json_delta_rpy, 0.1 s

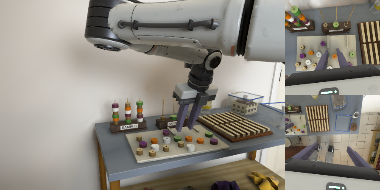R 422 -127 300, 0 0 -100, 0 -100 0, 128. L 474 247 53, 34 9 -94, 25 -97 0, 35. Base. Camera -153 477 343, 96 -13 -26, -14 -99 -1

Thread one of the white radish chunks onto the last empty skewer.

{"left": {"position": {"x": -20.2, "y": 1.3, "z": 0.7}, "rotation": {"roll": 0.0, "pitch": -0.1, "yaw": 0.8}}}
